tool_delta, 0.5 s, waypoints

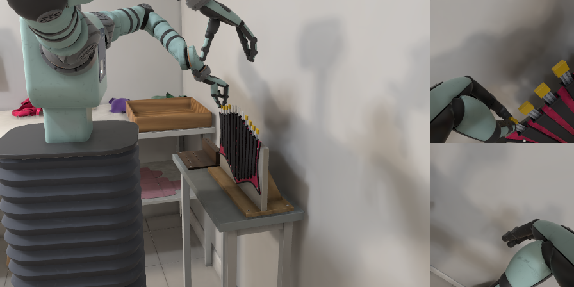R 23 98 928, 0 100 0, 99 0 14, 81, tips 13 -10 103, 18 89 104, 3 90 105. L 22 333 1549, 11 99 -7, -94 8 -34, 0, tips 12 -33 104, 14 -44 105, 6 -38 53. Base. Camera 581, 0 29 96, 100 0 0

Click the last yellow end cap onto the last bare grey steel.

R500500500t500500500 L500499479t504492497i501507498m500500500 B500500500
